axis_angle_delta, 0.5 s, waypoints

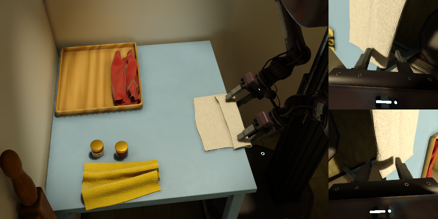R 170 -99 9, 71 0 -71, 71 0 71, 54. L 171 81 8, 67 0 -74, -73 -17 -66, 54. Base. Camera 547 810 1039, -8 -65 -75, -99 12 0

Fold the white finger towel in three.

right position: 1.6 0.0 1.0; rotation: 0.08 0.59 0.80 0.1; gripper: 5.1
left position: 1.6 0.0 1.0; rotation: 0.13 -0.99 -0.06 0.1; gripper: 5.1
base: 0.0 0.0 0.0
